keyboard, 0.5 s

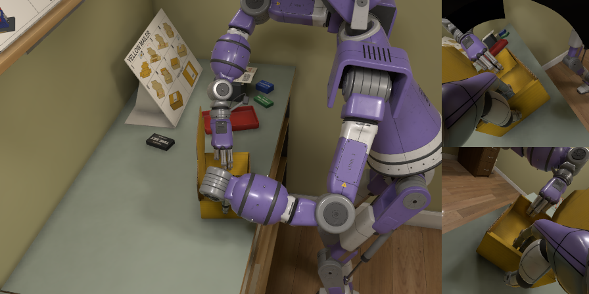R -23 1061 1296, 0 100 -1, 0 -1 -100, 38, tips 15 21 124, 24 74 125, 6 74 125, -10 41 65. L -29 1061 1078, -5 100 1, -10 1 -100, 3, tips 16 -47 123, 24 -66 124, 7 -65 124, -10 -44 55. Base. Camera 1921, -2 61 79, 100 4 0

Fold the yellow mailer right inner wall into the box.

R> r5 w1 k2 x5 thumb 0 5 0 index -1 0 0 L> x3
